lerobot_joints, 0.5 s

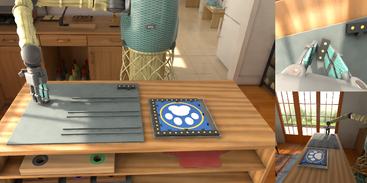R joints 112 71 51 100 -86 -70 -40, 684 -540 40, 1 0 -100, -91 41 0, 34. Torso joints 681. Base. Camera 1680 -42 725, -85 -2 -53, -3 100 2
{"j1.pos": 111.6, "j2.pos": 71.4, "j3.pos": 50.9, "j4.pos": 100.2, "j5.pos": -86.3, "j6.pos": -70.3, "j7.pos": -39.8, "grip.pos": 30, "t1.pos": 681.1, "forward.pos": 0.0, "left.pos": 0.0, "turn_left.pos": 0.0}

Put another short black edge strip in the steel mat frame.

{"j1.pos": 114.1, "j2.pos": 69.3, "j3.pos": 51.7, "j4.pos": 102.6, "j5.pos": -85.0, "j6.pos": -72.9, "j7.pos": -32.1, "grip.pos": 22, "t1.pos": 681.1, "forward.pos": 0.0, "left.pos": 0.0, "turn_left.pos": 0.0}
